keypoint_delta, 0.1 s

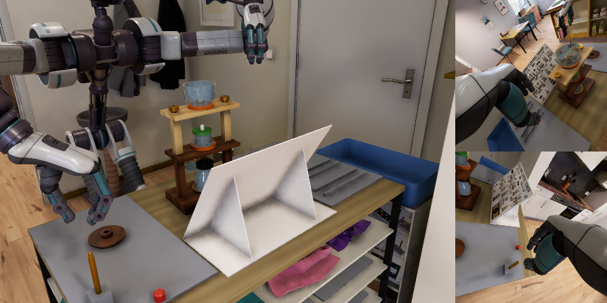R -284 351 583, 0 100 1, 99 0 12, 23, tips 22 34 152, 30 76 154, 6 79 154. L 77 165 1234, 0 100 0, -17 0 99, 59, tips 21 -18 153, 34 -98 154, 9 -98 154. Base. Camera 588, -1 38 93, 100 3 0

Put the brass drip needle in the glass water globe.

R499541497504500499495500497t500505500i500499500m500499500 L500500500499500505501500496t500500500i500500500m500500500 B500500500
